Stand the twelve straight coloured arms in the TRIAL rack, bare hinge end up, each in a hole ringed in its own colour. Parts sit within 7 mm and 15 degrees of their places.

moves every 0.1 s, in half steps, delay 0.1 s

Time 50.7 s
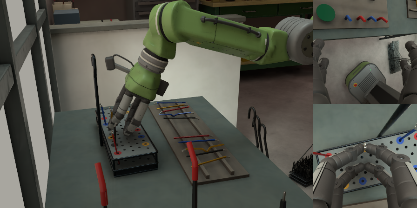C521 R478577418453588498492498600000t518493647i518508647m482506646r482492646e580534439 L591559322452581533494459591126t518574647i518426647m482426647r482574647e669551345

R497502500502500472500
R493502499502500474500
R493498499502500480500
R499494501501500487500e463432493 Le499496499
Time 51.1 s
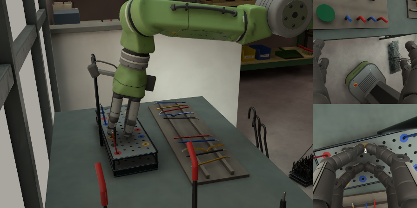C521 R477579418477597500492498600000t518493647i518508647m482506646r482492646e567516437 L591559322452581533494459591126t518574647i518426647m482426647r482574647e669551345

hold
hold
hold
hold
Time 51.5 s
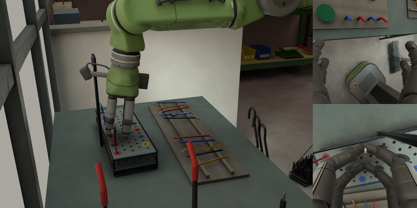C521 R476579419483598500492498600000t518493647i518508647m482506646r482492646e563508436 L591559322452581533494459591126t518574647i518426647m482426647r482574647e669551345

Ri500496499
R506498500t500502499i500498499m500499499r500501499
R507498501t500499500i500500499m500501500r500499500
Ri500501500m500501500
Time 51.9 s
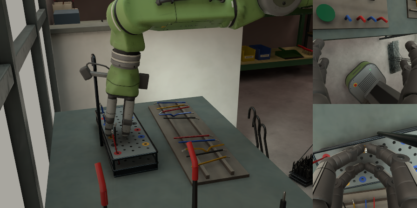C521 R476579418482598500492498600000t518493647i518509647m482506646r482492646e563508436 L591559322452581533494459591126t518574647i518426647m482426647r482574647e669551345

R510498501500500497500t500498500i500502500m500502500r500498500
Rt500498500i500502500m500503500r500497500
R507494501500500500500t500496500i500504500m500504500r500496500
Rt500495500i500504500m500506501r500496501
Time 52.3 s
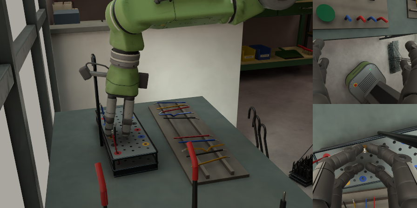C521 R476579418483599500492499600004t518490647i518511647m482509646r482490646e562505436 L591559322452581533494459591126t518574647i518426647m482426647r482574647e669551345

hold
hold
Rm500502500r500499500
R507496501500498500500
R513494501501492501500r500499500e511544500
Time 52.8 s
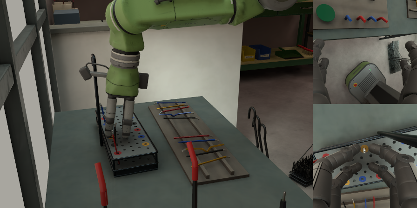C521 R476579418483599500492499600012t518486647i518514647m482514647r482487647e562505436 L591559322452581533494459591126t518574647i518426647m482426647r482574647e669551345

R523488505503482503500e526586505
R541484509504472507500
R551478515507458510500t500502499i500497499m500498499r500502499e556602511 Le499500499
R560480521515432514500t500504498i500495498m500495498r500504498
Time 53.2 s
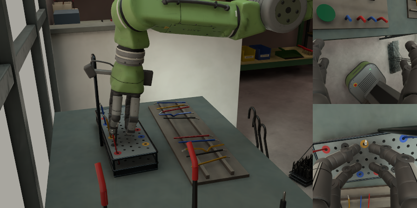C521 R479577419481598500481496598012t518486647i518514647m482514647r482486647e567520437 L590559322452581533494459591126t518574647i518426647m482426647r482574647e670550345

R556480522522412518500t500501500i500499500m500499500r500501500
R555488524528402520500t500502500i500497499m500497499r500503499
R550488522529400522500t500501500
R549490521535402522500t500499501i500501501m500501501r500499501
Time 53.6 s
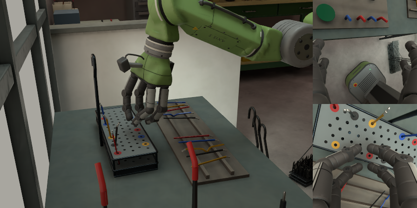C521 R490573423469595499434479572007t518488646i518511646m482512646r482488646e580539441 L591559322452581533494459591126t518574647i518426647m482426647r482574647e669550345

R549490518537404521500t500499500i500502501m500501501r500499501
R549492515542406523500
R547492514545408523500
R548494510547412523500
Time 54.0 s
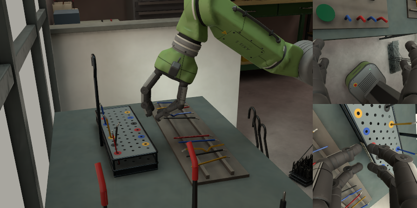C521 R499572427455589497411456507008t518488646i518512647m482512646r482488646e594552444 L591559322452581533494459591126t518574647i518426647m482426647r482574647e669550345

R548496507552412524500
R551498504553414525500
R551502501556416525500e568546512
R552506500560418526500e574544512
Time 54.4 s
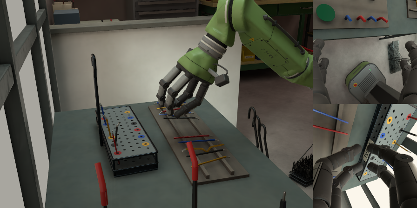C521 R508571429443582495436452440008t518488646i518512647m482512646r482488646e607561447 L591559322452581533494459591126t518574647i518426647m482426647r482574647e669550345

R550514500563422526500e577540512
R544522497562428525500
R537530496556440522500
R523526496542458517500
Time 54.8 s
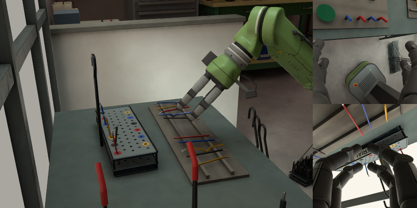C521 R518573429432573493488479403008t518488646i518512647m482512646r482488646e623569450 L591559322452581533494459591126t518574647i518426647m482426647r482574647e669551344

R511516497526474511500
R504508498
hold
R501500501500500500500
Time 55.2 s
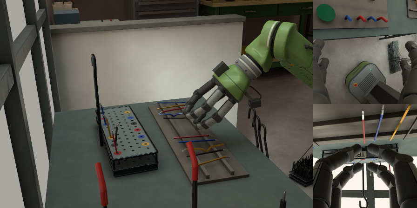C521 R520577428427568493510500401008t518488646i518512647m482512646r482488646e631572452 L591559322452581533494459591126t518574647i518426647m482426647r482574647e669551344

hold
hold
R503512503
R502526504
R502532504
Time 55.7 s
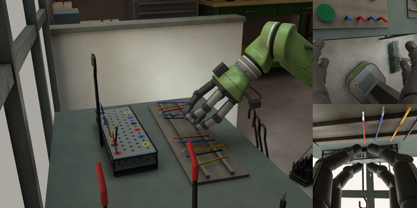C521 R520577428427568492510500401008t518488646i518512647m482512646r482488646e631572452 L591559322452581533494459591126t518574647i518426647m482426647r482574647e669551344

R501526501
R503516500
R501508501500498500500
R502502507500490500500
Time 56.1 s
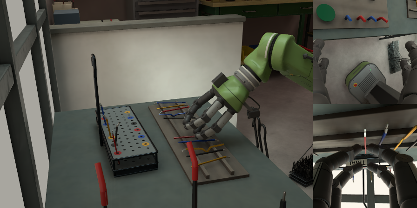C521 R520584428427568493510500400008t518488646i518512647m482512646r482488646e634573452 L591559322452581533494459591126t518574647i518426647m482426647r482574647e669551344

R500500511500484500500
R500498508500482500500
R502500504500484500500
R503502500
